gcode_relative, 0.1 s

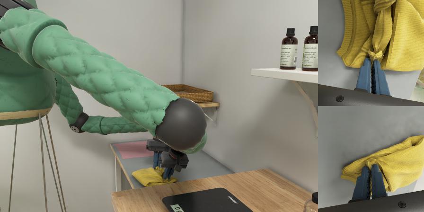R 611 -50 834, -16 42 -89, -98 0 18, 5. L 603 73 833, -17 -14 -97, -98 0 18, 4. Base. Camera 208 -1131 1360, 32 93 -18, 95 -32 0

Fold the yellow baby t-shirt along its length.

T1 G91 G1 X0.0 Y0.0 Z0.0 A0.0 B0.0 C0.0 S18.9
T2 G91 G1 X0.0 Y0.0 Z0.0 A0.0 B0.0 C0.0 S18.2
